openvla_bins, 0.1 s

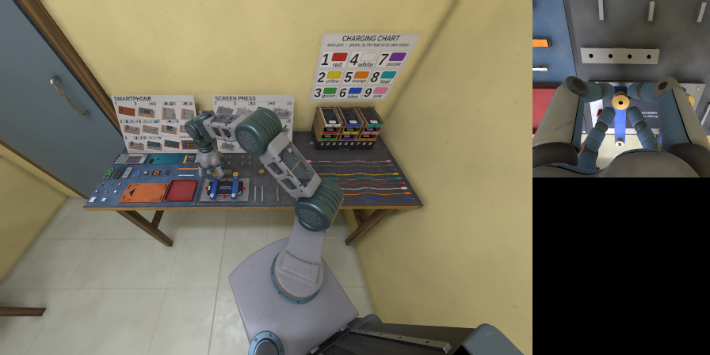R -241 -19 843, 0 61 79, 72 54 -43, 34, tips 0 -26 157, 26 0 157, 0 26 158, -26 0 157. Base. Head -27 52. Camera 718, 0 -62 -79

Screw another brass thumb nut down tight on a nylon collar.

128 128 128 128 128 128 44 128 131 129 124 128 128 128 124 128 131 128 129 128 128 128 128 128
